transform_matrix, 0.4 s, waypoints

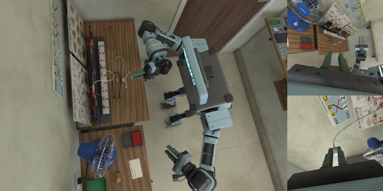R 523 -74 441, 96 19 19, 14 25 -96, 15. L 430 344 430, 39 -75 -53, -35 -66 67, 22. Base. Camera 669 304 1436, -17 -25 -95, -97 22 11
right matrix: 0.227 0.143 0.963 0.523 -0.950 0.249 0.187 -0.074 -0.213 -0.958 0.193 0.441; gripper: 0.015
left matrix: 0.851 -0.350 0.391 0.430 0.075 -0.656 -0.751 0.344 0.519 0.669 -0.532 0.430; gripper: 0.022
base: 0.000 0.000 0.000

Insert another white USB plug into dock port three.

right matrix: 0.128 0.099 0.987 0.543 -0.982 -0.124 0.140 -0.084 0.136 -0.987 0.081 0.357; gripper: 0.000
left matrix: 0.851 -0.350 0.391 0.430 0.075 -0.656 -0.751 0.345 0.520 0.669 -0.532 0.430
